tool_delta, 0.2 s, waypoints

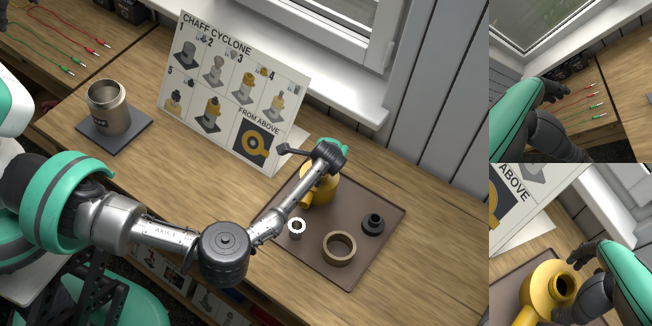R 187 1165 806, 0 100 1, 25 -1 97, 68, tips 15 4 125, 24 89 125, 7 86 125, -10 40 66, -21 39 59. L -568 931 1120, 0 100 0, -45 0 -90, 96, tips 15 12 123, 21 -106 124, 4 -106 125, -13 -107 122, -28 -104 102. Base. Camera 1262, 0 82 58, 100 0 0

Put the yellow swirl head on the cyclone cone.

R500500509500500500496t500503500i500497500m500499500l500500500 L500500500 B500500500
